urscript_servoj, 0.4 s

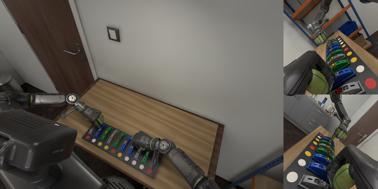R joints 77 50 -102 115 130 -31 -70, 336 -28 67, -4 39 -92, -14 91 39, 0, tips 21 44 81, 17 51 125, 6 43 74, -10 40 66, -23 39 60. L joints 12 86 -38 121 138 -43 -85, 300 216 68, 4 -38 -92, -14 91 -38, 0, tips 21 -44 81, 17 -49 125, 6 -44 74, -10 -40 66, -22 -39 60. Torso joints 384. Base. Camera 78 -280 883, 53 40 -74, 59 -80 -1
servoj([1.3518, 0.8712, -1.7755, 2.0056, 2.2658, -0.5363, -1.2157]) # right
rq_move(255) # right
set_thumb([0.021, 0.044, 0.081]) # right
set_index([0.017, 0.051, 0.125]) # right
set_middle([0.006, 0.043, 0.074]) # right
set_ring([-0.010, 0.040, 0.066]) # right
set_little([-0.023, 0.039, 0.060]) # right
servoj([0.2075, 1.4983, -0.6597, 2.1204, 2.4076, -0.7458, -1.4845]) # left
rq_move(255) # left
set_thumb([0.021, -0.044, 0.081]) # left
set_index([0.017, -0.049, 0.125]) # left
set_middle([0.006, -0.044, 0.074]) # left
set_ring([-0.010, -0.040, 0.066]) # left
set_little([-0.022, -0.039, 0.060]) # left
set_torso([0.384])
set_base([0.000, 0.000, 0.0000])

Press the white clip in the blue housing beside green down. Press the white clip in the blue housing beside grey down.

servoj([1.3980, 0.9237, -1.7808, 2.0307, 2.2877, -0.5804, -1.2142]) # right
set_index([0.017, 0.046, 0.124]) # right
servoj([0.2605, 1.4655, -0.6516, 2.1826, 2.2894, -0.7353, -1.3155]) # left
set_thumb([0.021, -0.045, 0.081]) # left
set_index([0.018, -0.048, 0.124]) # left
set_base([0.000, 0.000, 0.0001])
